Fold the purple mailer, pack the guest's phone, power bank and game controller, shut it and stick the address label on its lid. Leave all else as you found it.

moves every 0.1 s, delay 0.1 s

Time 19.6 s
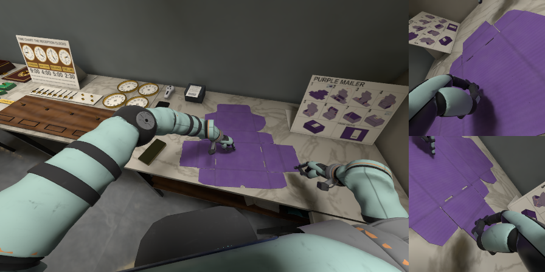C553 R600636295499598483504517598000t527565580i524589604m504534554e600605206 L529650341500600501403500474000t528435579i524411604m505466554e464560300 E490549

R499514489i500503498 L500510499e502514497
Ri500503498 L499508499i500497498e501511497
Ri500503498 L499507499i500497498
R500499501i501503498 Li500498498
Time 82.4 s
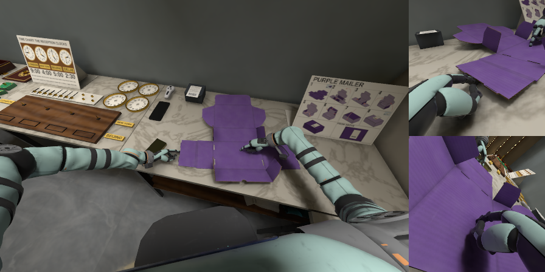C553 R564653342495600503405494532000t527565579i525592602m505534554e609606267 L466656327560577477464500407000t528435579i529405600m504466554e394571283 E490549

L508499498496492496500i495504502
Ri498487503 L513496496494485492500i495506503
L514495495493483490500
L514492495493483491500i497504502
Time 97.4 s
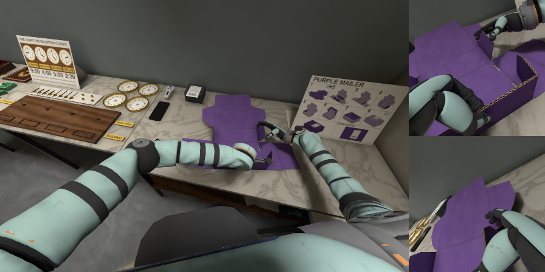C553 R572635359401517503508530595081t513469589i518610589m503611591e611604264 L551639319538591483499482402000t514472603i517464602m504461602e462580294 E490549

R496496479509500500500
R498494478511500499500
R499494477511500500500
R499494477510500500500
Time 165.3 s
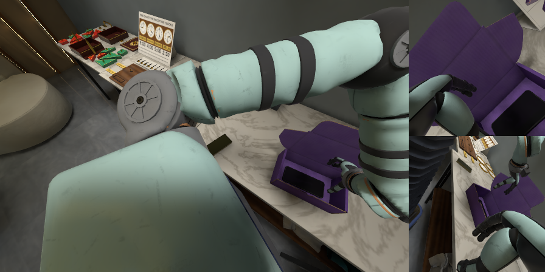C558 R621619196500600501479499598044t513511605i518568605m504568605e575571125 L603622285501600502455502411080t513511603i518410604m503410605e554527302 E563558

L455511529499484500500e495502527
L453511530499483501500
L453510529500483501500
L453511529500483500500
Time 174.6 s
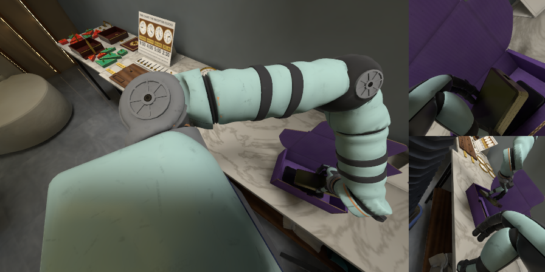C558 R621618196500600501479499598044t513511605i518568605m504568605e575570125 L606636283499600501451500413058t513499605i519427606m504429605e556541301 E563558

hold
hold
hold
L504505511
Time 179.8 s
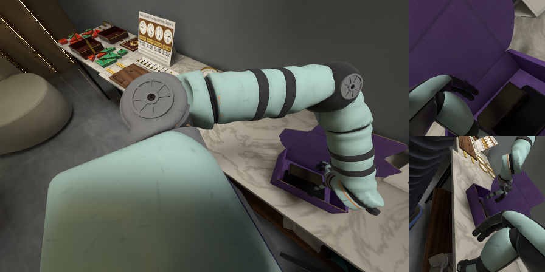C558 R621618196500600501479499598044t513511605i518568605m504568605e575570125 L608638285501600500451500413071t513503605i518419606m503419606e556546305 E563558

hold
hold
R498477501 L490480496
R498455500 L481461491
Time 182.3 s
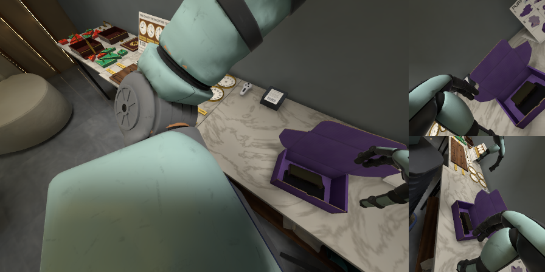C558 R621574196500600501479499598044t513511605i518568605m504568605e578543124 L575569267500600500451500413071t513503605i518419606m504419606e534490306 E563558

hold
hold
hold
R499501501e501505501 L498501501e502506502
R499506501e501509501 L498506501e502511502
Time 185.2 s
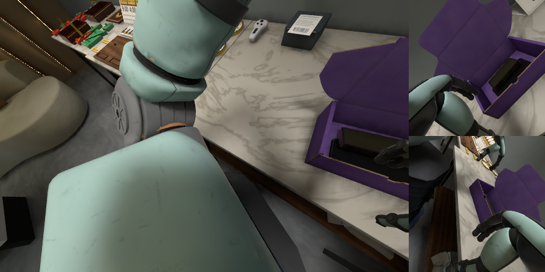C562 R596567184499600500477500597044t513511605i518568605m504568605e558550112 L549563255499600500452499412071t513503605i518419606m504419606e522488299 E563558

R497500500500500499500e500504500 L499505501
Re500499500
L498500500
hold
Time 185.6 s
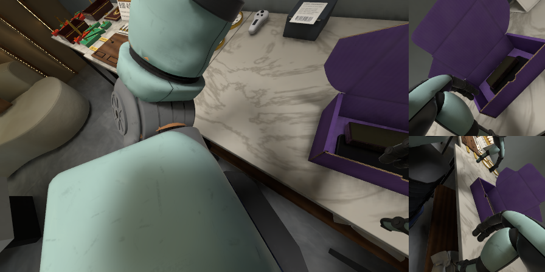C562 R594565183500600500477500597044t513511605i518568605m504568605e557549111 L548562254498600499452498412071t513503605i518419606m504419606e521486299 E563558

hold
E500498
E500485
E500459
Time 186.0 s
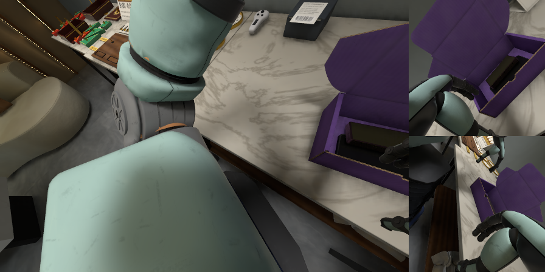C561 R594566183500600500477500597044t513511605i518568605m504568605e557549111 L548562254498600499452498412071t513503605i518419606m504419606e521487299 E563557

E500427
E500396
E500374
E495369
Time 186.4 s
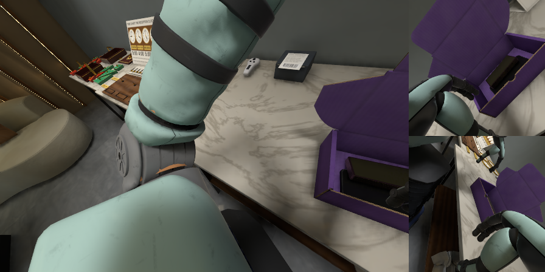C544 R593571179500600500477500597044t513511605i518568605m504568605e556554107 L547567250498600499452498412071t513503605i518419606m504419606e520492294 E563538

E458410
E431453
E429484
E453495
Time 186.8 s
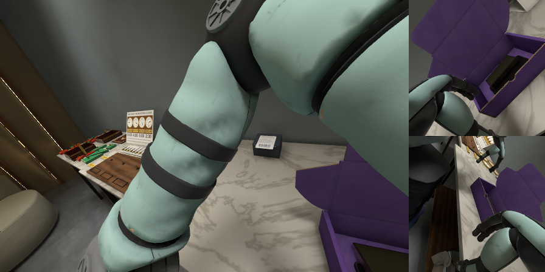C526 R598577189500600500464500593044t513511605i518568605m504568605e572560112 L542574253498600499465498406071t513503605i518419606m504419606e509498293 E555517

hold
hold
hold
hold
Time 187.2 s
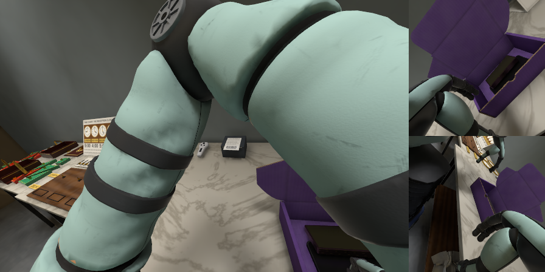C527 R603577205500600500449500586044t513511605i518568605m504568605e590560125 L538573259498600499481498402071t513503605i518419606m504419606e499498293 E546516

hold
hold
L488501522501495498500
L478503544502490497500
R498498501500500500500 L475504552502488496500
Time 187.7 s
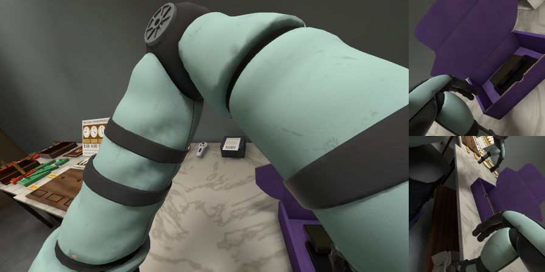C527 R603577205500600500449500586044t513511605i518568605m504568605e590560126 L533574269501600500488500401071t513503605i518419606m504419606e493498301 E546516

L475504552503487496500
L476504551503486497500
L477504551504485497500
L477505551504485496500
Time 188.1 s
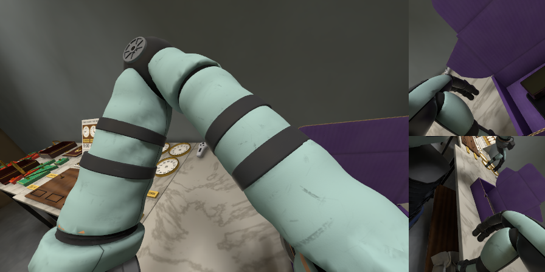C527 R603577205500600500449500586044t513511605i518568605m504568605e590560125 L524576288506600503507503400071t513503605i518419606m504419606e482499310 E546516

L477505551504485496500t500501500i500498500m500499500
L477505552504485496500t500495500i500502500m500501499
L477505552504485496500t500499500i500500499m500500499
L478506552504485496500t500493501i500504501m500502500
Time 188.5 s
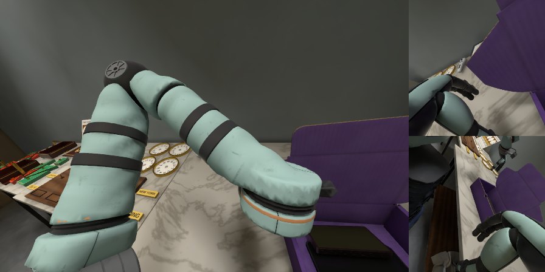C527 R603577205500600500449499586044t513511605i518568605m504568605e590560125 L514579314511599510532506405068t513500605i518420606m504419605e461504322 E546516

L479506552504485496500t500502499i500499499m500499500
L479506552504485496500
L479506552504485495500t500504499i500498499m500499500
L478505552504485495500
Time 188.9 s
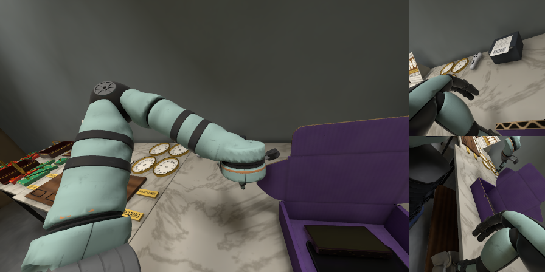C527 R603577205500600500449500586044t513511605i518568605m504568605e590560125 L505583337514598517553507415070t513501604i518419605m504419605e446511326 E546516

L478505553505485496500
L479505553505485496500
L479506552504485496500i500501500m500501500
L479505552504486496500
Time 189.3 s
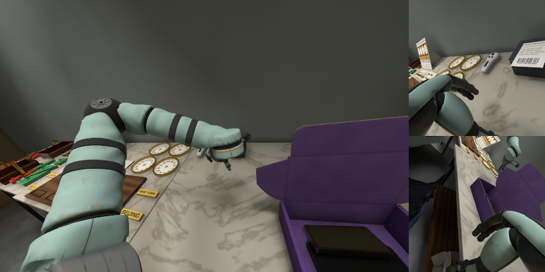C527 R603577205500600500449500586044t513511605i518568605m504568605e590560125 L496586361515596525571507430071t513502604i518419605m504419605e438517328 E546516

L479505552504486496500
L479505552504486496500
L478504552504487496500
L478503552504487496500
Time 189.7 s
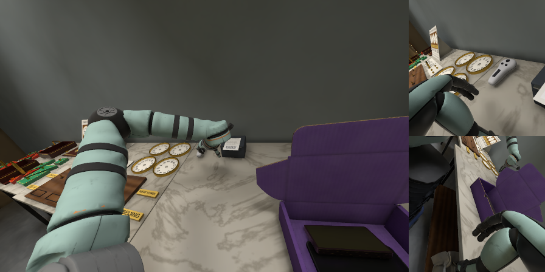C527 R603577205500600500449500586044t513511605i518568605m504568605e590560125 L487589384515594532584505447070t513503604i518420605m504419605e436522330 E546516

L478503552504487497500
L479503552504487497500
L479503551504488496500
L479503551504489496500
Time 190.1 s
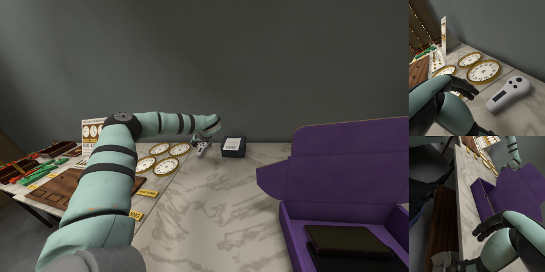C527 R603577205500600500449500586044t513511605i518568605m504568605e590560125 L478591407513592538593502464070t513503604i518420605m504419605e442528334 E546516

L479503548503489497500
L487501529503493498500
L496498509
hold
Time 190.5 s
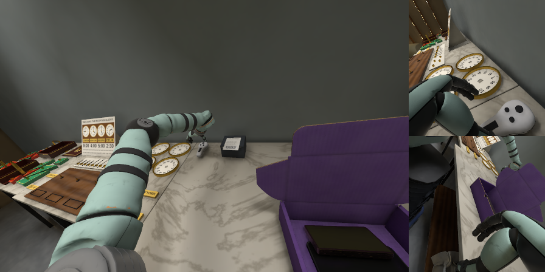C527 R603576205500600500449500586044t513511605i518568605m504568605e590560124 L472592421511590542597500475070t513503604i518420605m504419605e449533336 E546516

hold
hold
hold
L500499499
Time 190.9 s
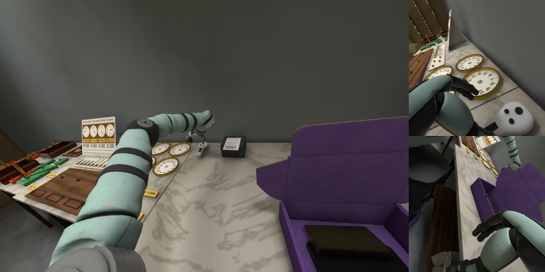C527 R603577205500600500449500586044t513511605i518568605m504568605e590560125 L472592421511590542597500474070t513503604i518420605m504419605e449533337 E546516

L501499499
hold
hold
hold
L499513501
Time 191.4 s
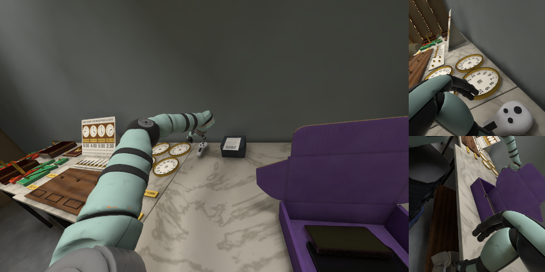C527 R603577205500600500449500586044t513511605i518568605m504568605e590560125 L472592421511590543597500474070t513503604i518420605m504419605e449534337 E546516

L499527503
L500531504
L500529504
L500521503
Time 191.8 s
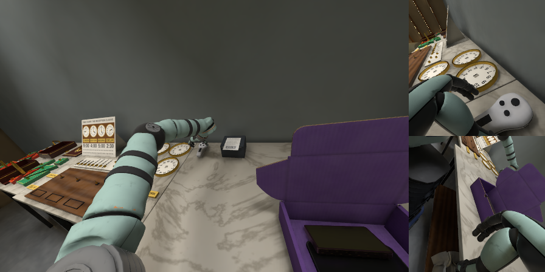C527 R603577205500600500449500586044t513511605i518568605m504568605e590560125 L473602422511590542597500474070t513503604i518420605m504419605e452539338 E546516

L500512503
L500509504
L500509504
L500505502
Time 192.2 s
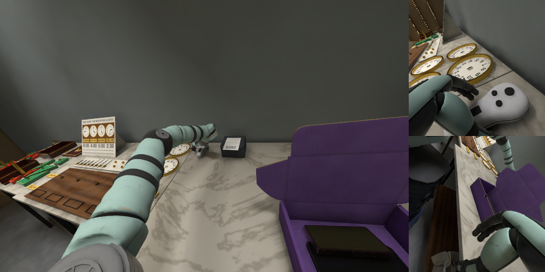C527 R603577205500600500449500586044t513511605i518568605m504568605e590560125 L473610425511590542597500474070t513503604i518420605m504419605e455545339 E546516

hold
hold
Lt500496500i500504500m500503500
Lt500490500i500510500m500509500
Lt500487500i500513500m500512500
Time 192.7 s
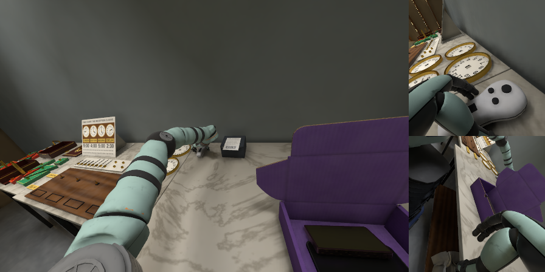C527 R603577205500600500449500586044t513511605i518568605m504568605e590560125 L473612425511590543597500474067t513501604i518422605m504419605e456547340 E546516

Lt500487500i500513500m499512500
Lt500488500i500506500m499512500
Lt500501500i500498500m499512500
Lt501495500i500505500m499500500
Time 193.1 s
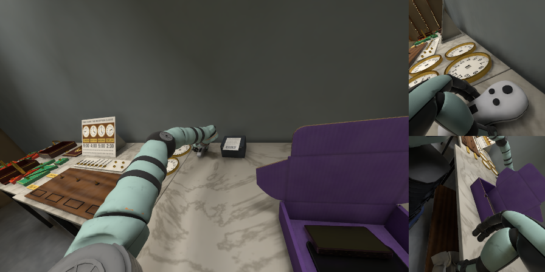C527 R603577205500600500449500586044t513511605i518568605m504568605e590560125 L473612425511590543597500474046t512490605i518430605m504432605e456547340 E546516

Lt502481497i499515498m500500499
Lt503468493i499523496m500503499
Lt503466491i499524495m500506499
Lt503466490i500527494m500510499
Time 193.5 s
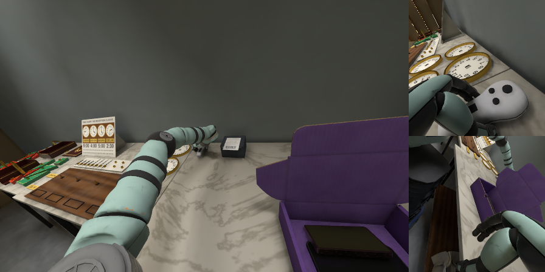C527 R603577205500600500449500586044t513511605i518568605m504568605e590560125 L473612425511590543597500474043t512488604i517431605m503433604e456547339 E546516

Li500528493m500510498
L499497498
L498489494
L497479491t505470491i499526494m500508498
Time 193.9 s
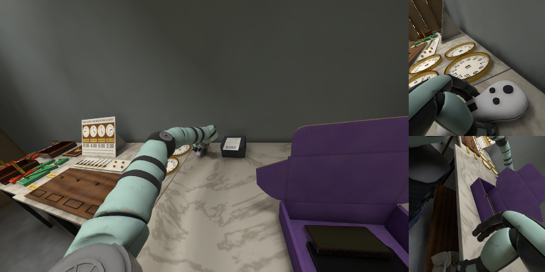C527 R603577205500600500449500586044t513511605i518568605m504568605e590560125 L473611425511590542597500474041t511487604i518432605m503435605e455545339 E546516

L497470491t505475494i499522496m500506499
L497466493t505475493i498523495m500505499
L498466494t501487496i499508498m500509499
L499469496t498518506i500487504m500500502
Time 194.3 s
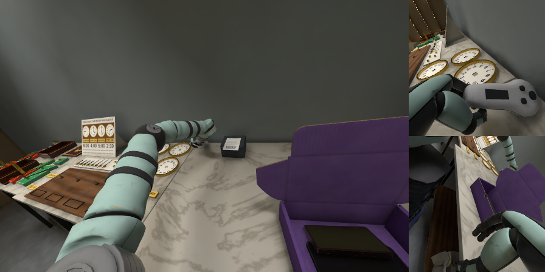C527 R603577205500600500449500586044t513511605i518568605m504568605e590560125 L472600422511590543597500474003t515463599i517453601m503441603e451538338 E546516

L499481497t498519506
Li501489503
hold
hold
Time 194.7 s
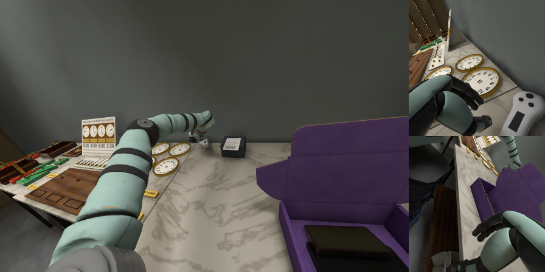C527 R603577205500600500449500586044t513511605i518568605m504568605e590560125 L472592421511590542597500474025t513479604i518441605m503442605e449534337 E546516

L499498499
hold
hold
hold
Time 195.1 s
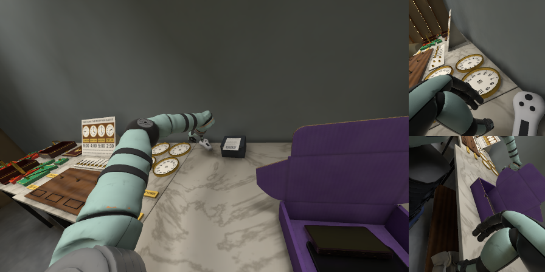C527 R603577205500600500449500586044t513511605i518568605m504568605e590560125 L472592421511590542597500474027t513481604i518441605m503441605e449534337 E546516

Lt500503500i500497500m500497500
hold
Lt500502500i500498500
hold
Lt500503500i500497500m500497500
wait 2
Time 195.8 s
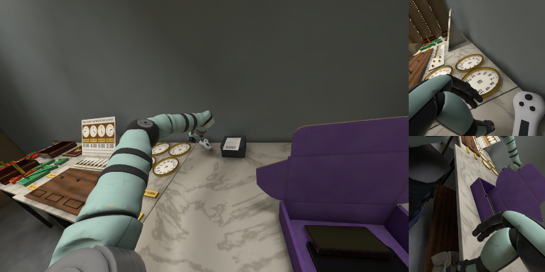C527 R603577205500600500449500586044t513511605i518568605m504568605e590560125 L472592421511590542597500474033t513483604i518438606m503438605e449534337 E546516

hold
Lt500503500i500497500m500497500
L499498499t500503500
hold
hold
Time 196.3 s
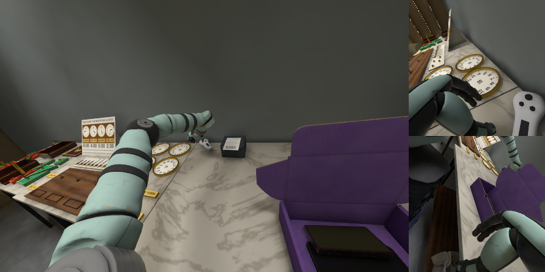C527 R603577205500600500449500586044t513511605i518568605m504568605e590560125 L472592421511590542597500474041t513487604i518434606m503434605e449534337 E546516

Lt500503500i500497500m500497500
Lt500503500
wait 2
L499498499t500503500i500497500m500497500
Lt500503500
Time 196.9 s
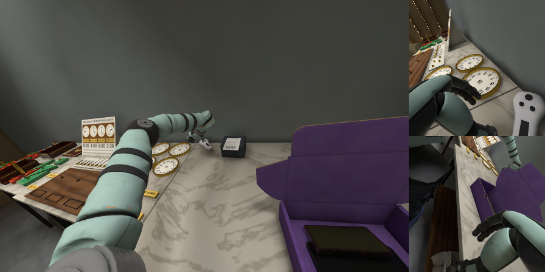C527 R603577205500600500449500586044t513511605i518568605m504568605e590560125 L472592421511590542597500474049t512491604i518430606m503430605e449534337 E546516

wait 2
Lt500504500i500497500m500497500
hold
L498498499
hold
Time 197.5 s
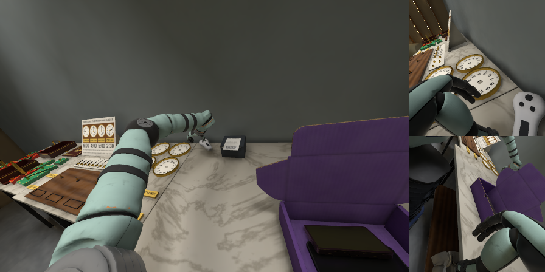C527 R603577205500600500449500586044t513511605i518568605m504568605e590560125 L472592421511590542597500474058t512496604i518425606m503426605e448534337 E546516

Lt500503500i500497500m500496500
hold
hold
hold
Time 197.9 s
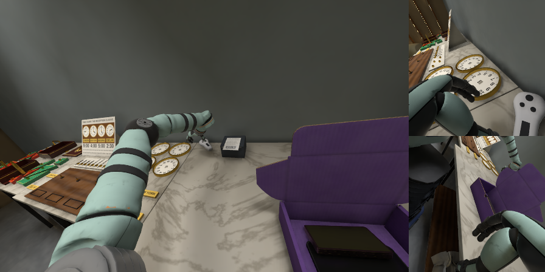C527 R603577205500600500449500586044t513511605i518568605m504568605e590560125 L472592421511590542597500474064t512499604i518423606m503422605e448534337 E546516

Lt500503500i500497500m500497500
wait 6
L499498498
hold
L499498498
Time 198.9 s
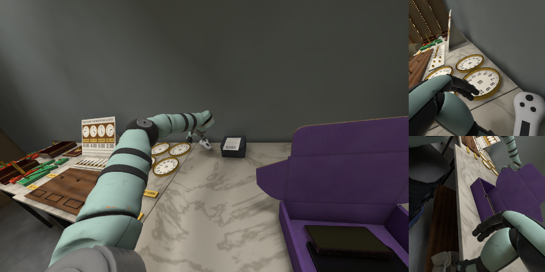C527 R603577205500600500449500586044t513511605i518568605m504568605e590560125 L472592421511590542597500474070t512502604i518420606m503419605e448533336 E546516

hold
L499498499
hold
L498498499500498498500
L496498497504489489500
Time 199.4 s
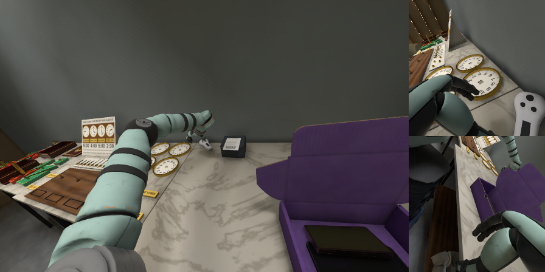C527 R603577205500600500449500586044t513511605i518568605m504568605e590560125 L472592421512590543597499476070t512502604i518420606m503419605e448533336 E546516

L494498496508479479500
L493498496509474475500
L493499497508472475500
L494500497507472476500
